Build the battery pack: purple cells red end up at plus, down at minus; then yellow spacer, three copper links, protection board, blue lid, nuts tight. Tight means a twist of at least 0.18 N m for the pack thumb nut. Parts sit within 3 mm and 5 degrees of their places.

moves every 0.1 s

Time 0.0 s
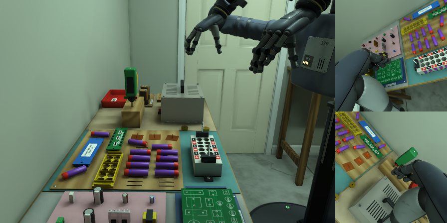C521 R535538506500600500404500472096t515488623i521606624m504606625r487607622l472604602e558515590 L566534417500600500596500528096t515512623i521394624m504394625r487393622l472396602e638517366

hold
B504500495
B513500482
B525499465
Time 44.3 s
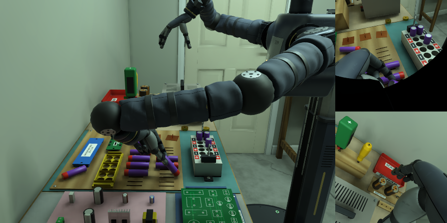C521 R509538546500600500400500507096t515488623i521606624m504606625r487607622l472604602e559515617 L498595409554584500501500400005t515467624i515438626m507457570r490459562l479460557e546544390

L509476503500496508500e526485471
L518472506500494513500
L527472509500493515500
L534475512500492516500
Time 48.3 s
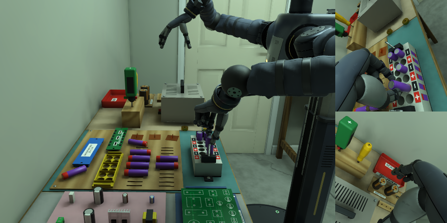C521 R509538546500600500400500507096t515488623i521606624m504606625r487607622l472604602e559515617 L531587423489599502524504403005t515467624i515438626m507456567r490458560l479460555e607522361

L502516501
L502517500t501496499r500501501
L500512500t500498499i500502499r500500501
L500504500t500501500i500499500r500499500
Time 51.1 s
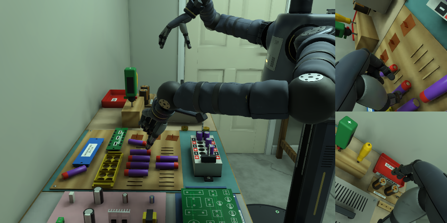C521 R509538546500600500400500507096t515488623i521606624m504606625r487607622l472604602e559515617 L486599439460592500501500400012t515472624i515434626m506456574r490460566l478461559e568541372

hold
hold
L500507500500501500500
L499514500500502500500
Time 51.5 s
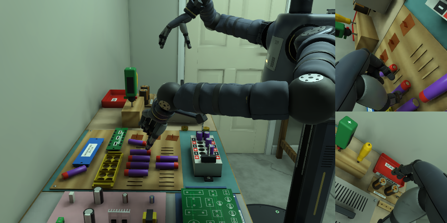C521 R509538546500600500400500507096t515488623i521606624m504606625r487607622l472604602e559515617 L486600438460591500500500400012t515472624i515434626m506456574r490460566l478461559e568542372

L499515500500502500500
L500513500
L501509500
L500506500
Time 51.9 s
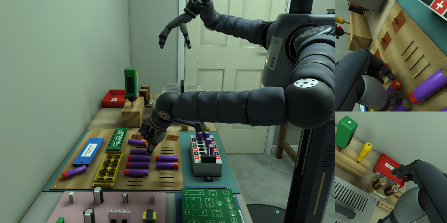C521 R509538546500600500400500507096t515488623i521606624m504606625r487607622l472604602e559515617 L486605439460592501498500400012t515472624i515434626m506456574r490460566l478461559e567544373

hold
hold
Lt500496500i500505500
Lt500495500i500506500
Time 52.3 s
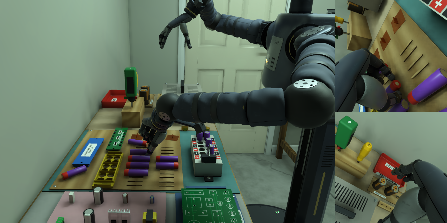C521 R509538546500600500400500507096t515488623i521606624m504606625r487607622l472604602e559515617 L486606439459591501498500400010t515471625i515435626m506456574r490460566l478461559e567544373

Lt500495500i500507500
Li501508500
Lt500498499i501504499
Lt500494498i501507497m500501499r500499499
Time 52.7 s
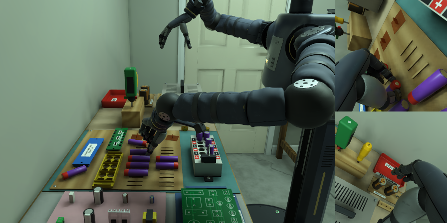C521 R509538546500600500400500507096t515488623i521606624m504606625r487607622l472604602e559515617 L486606439459591501498500400007t515470625i516440627m506456574r490460566l478461559e567544373

Lt501490497i502510496m500500497r500500497l501500497
hold
Lt501491498i502509498m500500497r500500497
L501498500i501509497m500500497r500500497l501499497
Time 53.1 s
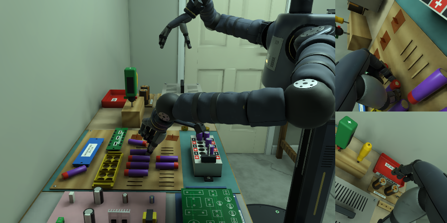C521 R509538546500600500400500507096t515488623i521606624m504606625r487607622l472604602e559515617 L486606439459591501498500400006t515468624i516440626m506456571r490460562l479461556e567544373

L501496500m500500497
Lt501492498i501508497m500500497r500500497
Lt501495499i501505499m500500497r500499498l500499498
Li501504499l500499499
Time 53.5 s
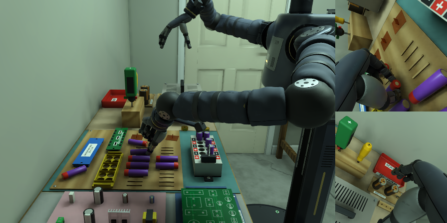C521 R509538546500600500400500507096t515488623i521606624m504606625r487607622l472604602e559515617 L486605439460591501498500400006t515469625i516440626m506456567r490460559l479460553e567544373

Lm500500499r500498500
Lt500495499l500500501
L500498500
L500495500500500501500
L501489500500499505500m500500501r500500501
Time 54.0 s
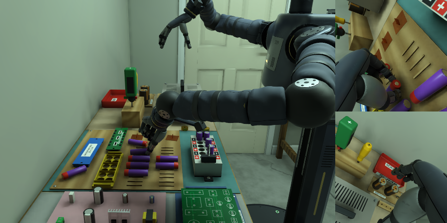C521 R509538546500600500400500507096t515488623i521606624m504606625r487607622l472604602e559515617 L486604439459591501498500400006t515469625i516440626m506456567r490458560l478459554e567544373

L502483500500499509500l501500501
L502480501500499510500t500496499i500504499m500500502
L502481500500499510500r500501501
L501488500500499506500l500501501
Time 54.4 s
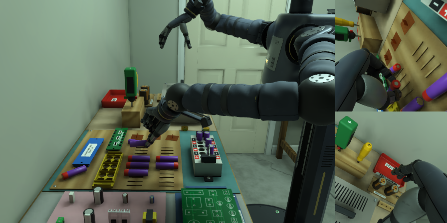C521 R509538546500600500400500507096t515488623i521606624m504606625r487607622l472604602e559515617 L486596439447585500500500400006t515469625i516440626m506456568r490459561l479459555e572541370

Li500504499m500501501r500501501
Lm500501501
Li500503499m500500501r500500501l500500501
L500500500500500501500t500497499m500500501
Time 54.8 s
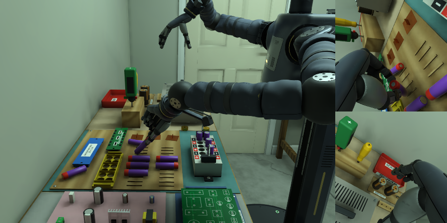C521 R509538546500600500400500507096t515488623i521606624m504606625r487607622l472604602e559515617 L486595439446584500500500400006t515469625i515439626m507457569r490460562l478460556e573540369

L501500500500500505500
L502501500500500509500
L503502500500500511500m500500501r500500501
L502501500500500512500
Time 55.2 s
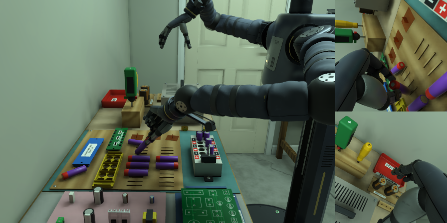C521 R509538546500600500400500507096t515488623i521606624m504606625r487607622l472604602e559515617 L486596439437577500500500400006t515469624i515439626m507457570r490459562l478460556e576540368

hold
hold
hold
L500493500500499500500t501495499i501505499
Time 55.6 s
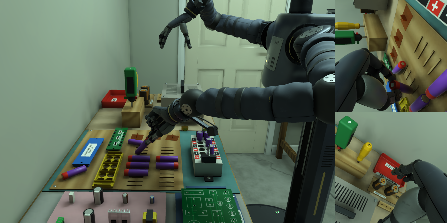C521 R509538546500600500400500507096t515488623i521606624m504606625r487607622l472604602e559515617 L486595439432573500500500400006t515469624i515439626m507457571r490459563l478460557e578540367

L502485499501497498500t501494499m500500499r500500499
L510478496503493494500m500500498r500500498l501500499
L519474492504490491500
L525476489505488489500
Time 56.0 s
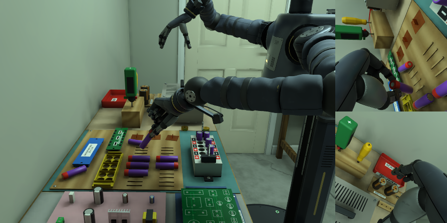C521 R509538546500600500400500507096t515488623i521606624m504606625r487607622l472604602e559515617 L491587437438578496510503401006t516469625i516439626m507456569r490459562l479460556e582536366

L529481487506487489500
L531486486507487490500
L532488485507488490500
L532489485508488490500
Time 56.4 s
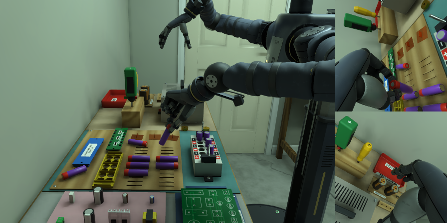C521 R509538546500600500400500507096t515488623i521606624m504606625r487607622l472604602e559515617 L502581431450586494527509404006t516469625i516439626m507457569r490459561l479460556e595529362

L532491485508487491500
L532493485509487491500e538483499
L533494484509488491500e542484501
L533494484509488492500e543484504
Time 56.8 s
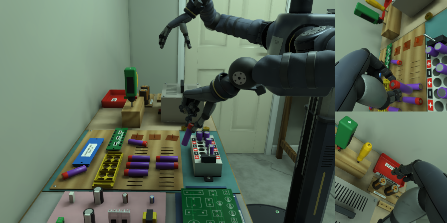C521 R509538546500600500400500507096t515488623i521606624m504606625r487607622l472604602e559515617 L519578424465594498549516414006t516469625i516439626m507457569r490459561l479460556e611521362

L533496484509488493500
L530497485509489494500
L525499487508491495500
L518500491506493496500
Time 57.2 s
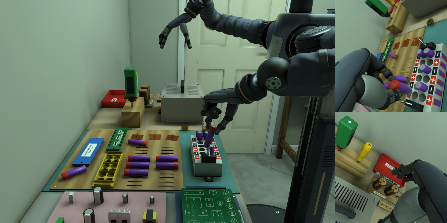C521 R509538546500600500400500507096t515488623i521606624m504606625r487607622l472604602e559515617 L531576418472596504562521425006t516469625i516439626m507457569r490459561l479460556e629515365

L511500495504496498500
hold
hold
L500500500
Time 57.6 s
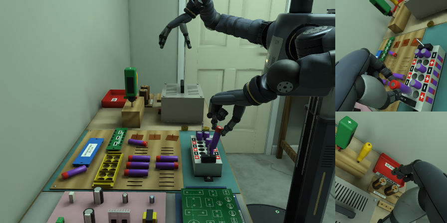C521 R509538546500600500400500507096t515488623i521606624m504606625r487607622l472604602e559515617 L535576417474596508567524429006t516469625i516439626m507457569r490459561l479460556e633514367

hold
hold
L500503499500499501500
L500507499500499502500
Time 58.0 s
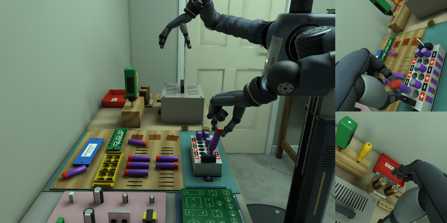C521 R509538546500600500400500507096t515488623i521606624m504606625r487607622l472604602e559515617 L535577416473596508567524430006t516469625i516439626m507457569r490459561l479460556e633514367

L499510500
L498511501
L498512501
L498512501
